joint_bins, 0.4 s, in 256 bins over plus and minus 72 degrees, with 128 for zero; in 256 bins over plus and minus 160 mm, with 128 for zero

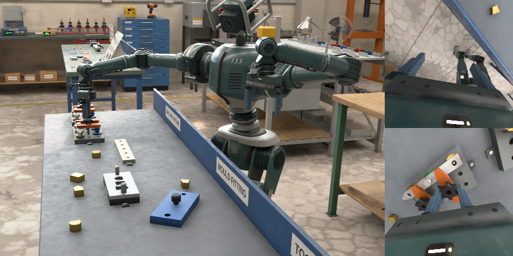R joints 79 82 -86 73 -89 83 -139, 407 -598 95, 1 0 -100, -77 -64 -1, 38. L joints 147 78 -124 118 -70 104 -140, 339 359 285, 0 0 -100, 0 -100 0, 110. Torso joints 452. Base. Camera 1629 1293 666, -69 -67 -27, -70 71 2

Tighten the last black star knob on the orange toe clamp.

125 128 132 127 128 129 209 65 128 128 128 128 128 128 128 255 128 128 128 128
